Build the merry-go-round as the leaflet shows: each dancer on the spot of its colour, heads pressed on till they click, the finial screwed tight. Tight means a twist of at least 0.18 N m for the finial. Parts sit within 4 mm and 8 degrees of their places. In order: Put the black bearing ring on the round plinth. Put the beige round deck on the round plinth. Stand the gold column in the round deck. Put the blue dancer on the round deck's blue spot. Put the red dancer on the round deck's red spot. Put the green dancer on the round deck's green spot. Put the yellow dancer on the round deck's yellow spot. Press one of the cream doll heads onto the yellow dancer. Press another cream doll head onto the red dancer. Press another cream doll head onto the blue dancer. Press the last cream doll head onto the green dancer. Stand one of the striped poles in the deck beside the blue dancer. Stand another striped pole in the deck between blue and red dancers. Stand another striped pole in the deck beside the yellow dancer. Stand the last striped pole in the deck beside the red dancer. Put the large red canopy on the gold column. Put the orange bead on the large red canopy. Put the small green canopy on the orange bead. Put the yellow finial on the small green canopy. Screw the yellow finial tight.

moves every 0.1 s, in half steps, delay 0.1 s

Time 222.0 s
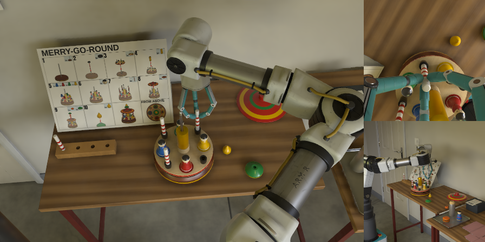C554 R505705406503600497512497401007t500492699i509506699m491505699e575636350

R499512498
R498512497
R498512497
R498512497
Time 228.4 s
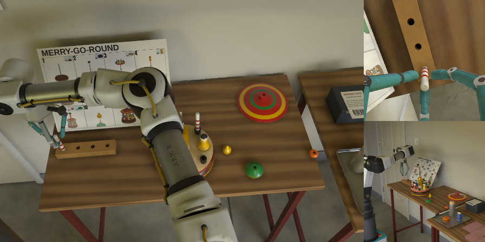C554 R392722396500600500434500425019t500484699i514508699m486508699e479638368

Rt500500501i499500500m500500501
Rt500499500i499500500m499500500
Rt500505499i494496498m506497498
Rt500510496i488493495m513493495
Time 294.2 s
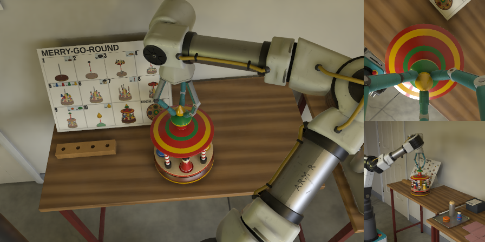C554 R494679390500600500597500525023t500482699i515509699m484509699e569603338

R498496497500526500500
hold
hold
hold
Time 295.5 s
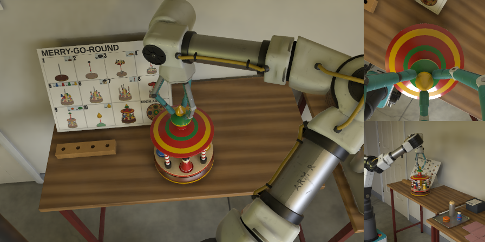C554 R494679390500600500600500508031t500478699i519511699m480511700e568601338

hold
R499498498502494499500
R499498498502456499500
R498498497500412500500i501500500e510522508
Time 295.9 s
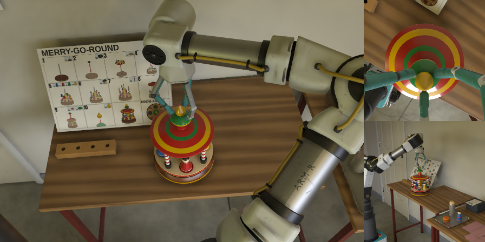C554 R494679390500600500600500510035t500476699i520512699m479512700e568601338

R498498497500378500500
R498498497500362500500
R498498497500356500500e514536515
R499498498500354500500
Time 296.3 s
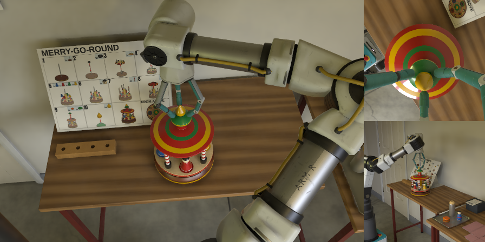C554 R494679390500600500575500566035t500476699i521512699m479512700e570605339

R499498498500352500500e510532513
R499498498500352500500
R498498497500352500500
R498498497500352500500e507530512
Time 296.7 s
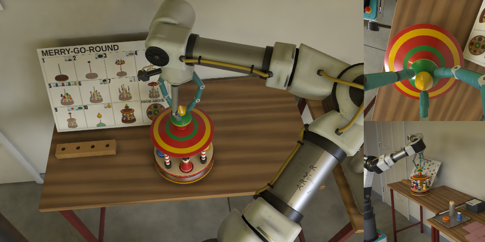C554 R494679390500600500505500600035t500476699i521512699m479512700e571610342

R498498497500352500500
R498498497499352498500
R498498497499352498500e505526511
R499498498500352500500
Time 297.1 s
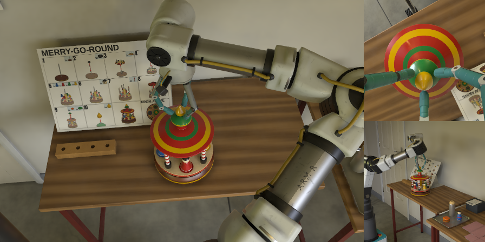C554 R494679390500600500432500573035t500476699i521512699m479512700e572614343

R499496498500352500500e507524507
R498498497500352500500
R498496497502352499500e505526509
R498498497502352499500
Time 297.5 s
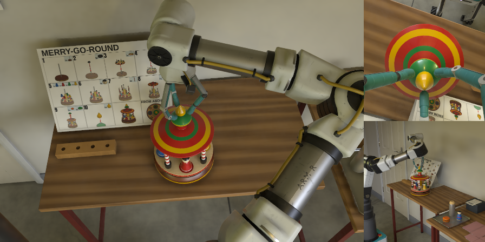C554 R494679390500600500400500503035t500476699i521512699m479512700e573618345

R499498498500352500500e504524507
R499498498500352500500
R498498497500352500500
R498498497502350499500e504524507
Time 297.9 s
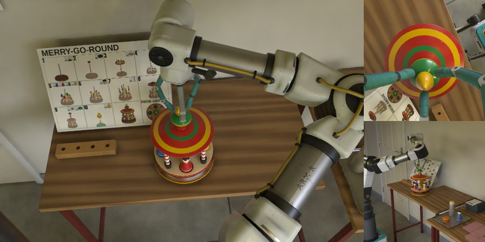C554 R494679390500600500428500430035t500476699i521512699m479512700e573621347

R498498497502350499500
R499496498500352500500e501518506
R498498497499352498500
R499496498500352500500
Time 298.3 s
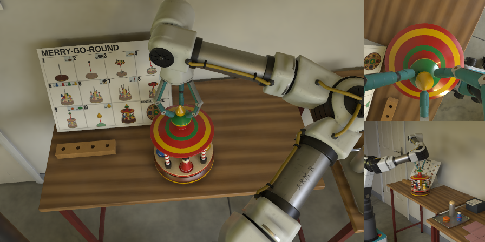C554 R494679390500600500501500400035t500476699i521512699m479512700e573625348

R498498497500352500500e501520506
R498498497500360500500
R498498497502396499500
hold
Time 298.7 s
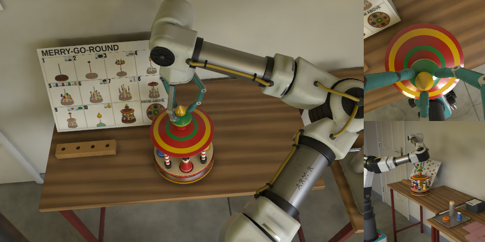C554 R494679390500600500571500429035t500476699i521512699m479512700e573627349

R497498499500474500500
R499496498500490500500
hold
hold
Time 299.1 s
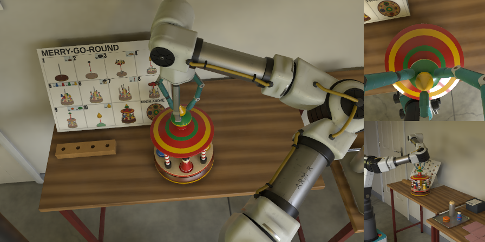C554 R494679390500600500582500443035t500476699i521512699m479512700e573629350

R498498497
Rt500502500i498499500m503499500
Rt500504500i496498500m505498500
Rt500504500m505497500
Rt500504500i496498500m505497500
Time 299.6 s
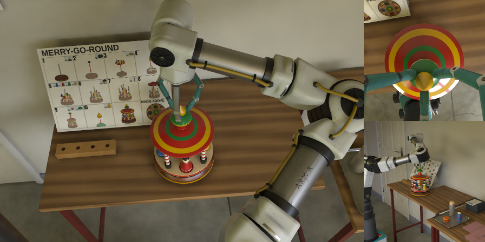C554 R494679390500600500583500444028t500479699i518510699m483510700e573629350

Rt500504500i496498500m501499499
Rt500499500m500500499
Rt500504498i495497498m507495497
Rt500509497i490494496m514492496
R498496497500508500500t500510497i489494496m514492496
R499496498500544500500i489494496
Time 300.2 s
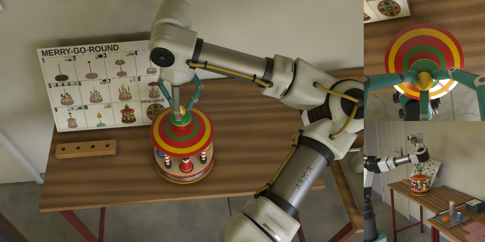C554 R494679390500600500582500443023t500482699i516509699m485509699e573629350

R499496498500588500500e505490492
R499496498500622500500
R499496498500638500500
R499498498500644500500e504484491
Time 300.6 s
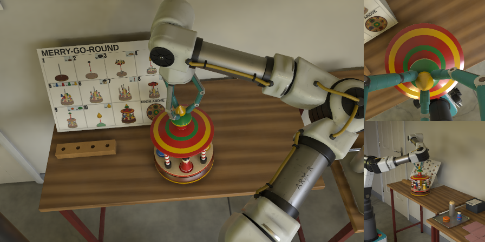C554 R494679390500600500550500413023t500482699i516509699m485509699e573627349

R498498497502648499500
R498496497502648499500e504478488
R498496497502648499500
R499496498500648500500e503480489
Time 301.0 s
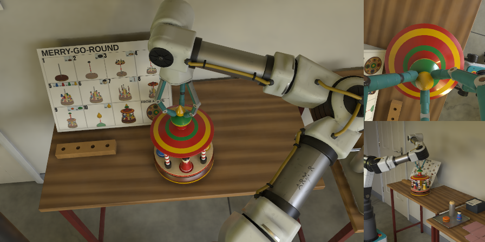C554 R494679390500600500473500404023t500482699i516509699m485510699e573624348

R499498498500648500500t500508498i488495496m511491496
R499496498500648500500e503480489
R498496497500648500500
R498498497500650500500
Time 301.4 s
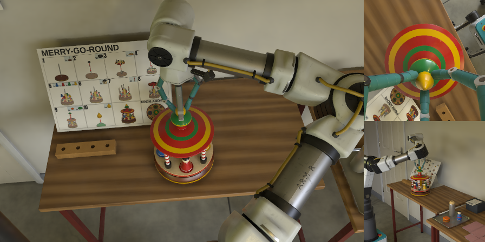C554 R494679390500600500412500452023t500482699i516509699m485509699e573621347

R498498497500650500500e503478486
R498498497500650500500
R498496497500648500500
R498496497502648499500e498478489
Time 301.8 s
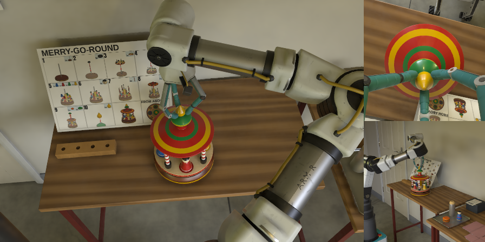C554 R494679390500600500405500530023t500482699i516509699m485509699e572617345

R498496497500648500500
R498498497500648500500e499476487
R498498497501648502500
R498496497500648500500
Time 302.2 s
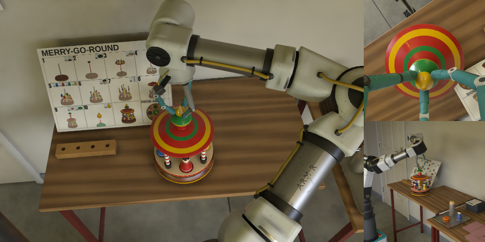C554 R494679390500600500455500589023t500482699i516509699m485509699e572614343

R498496497502648499500e501478486
R499498498500648500500
R498496497500648500500t500509497i488493495m513491495e496474486
R498496497500648500500i488494496m512492496
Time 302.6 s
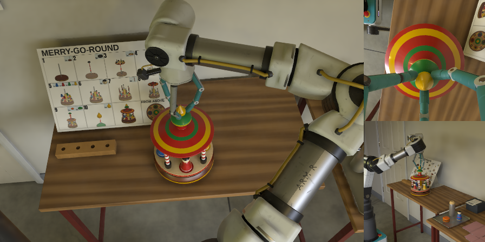C554 R494679390500600500532500595023t500482699i516509699m485509700e571610342

R498498497500648500500t500508498e494468483
R496496498502650499500
R498496497502642499500
R499498498502604499500
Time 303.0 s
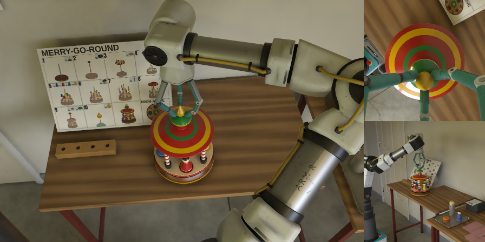C554 R494679390500600500590500543023t500482699i516509699m485509700e570604339

R499496498501560502500
hold
R499496498500510500500
hold
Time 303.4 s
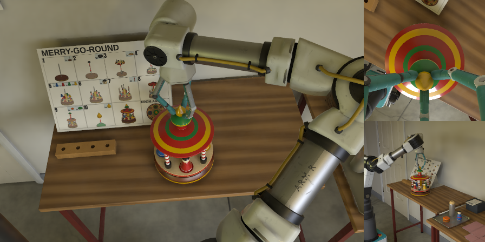C554 R494679390500600500600500509023t500482699i516509699m485509700e569602338

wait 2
Rt500507498i491496497m509494497
Rt500502499i497499499m503498499
Rt500499500i501500500m499500500
Rt500499500i501501500m499501500
R496498498t500498500i502501500m499501500
Rt500498500i502501500m498501500
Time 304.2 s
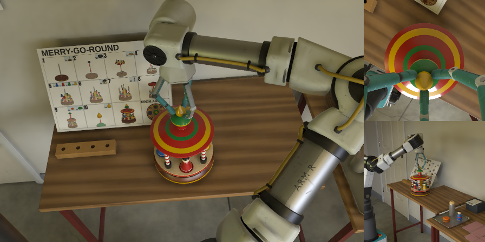C554 R494679390500600500600500508027t500480699i517510699m483510700e569602338

Rt500497500i503502500m497502500
Rm497502500
Rm497501500
Rt500499500
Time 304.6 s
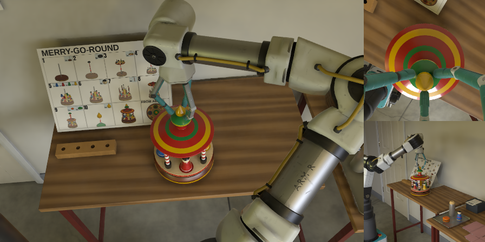C554 R494679390500600500600500508034t500477699i520512699m479512700e569602338

R498498497500492500500
R498498497500456500500e510512501
R499498498500414500500
R499496498500380500500i501501500e513528510
R499498498500364500500
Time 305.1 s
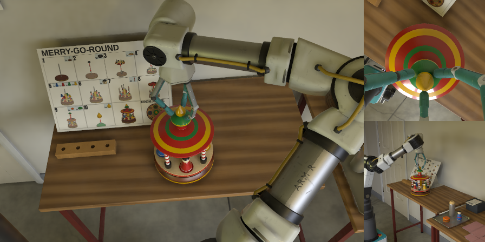C554 R494679390500600500597500526035t500476699i520512699m478512700e569603338

R499496498500358500500
R500498496500356500500e513532510
R500498496500356500500
R498498497500356500500
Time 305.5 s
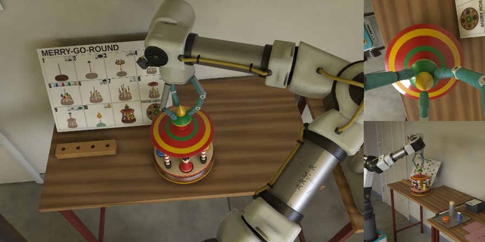C554 R494679390500600500554500584036t500476699i521513699m478512700e571608341

R498498497500354500500e509530511
R499498498500354500500
R499498498500354500500
R498496497502354499500e505526511
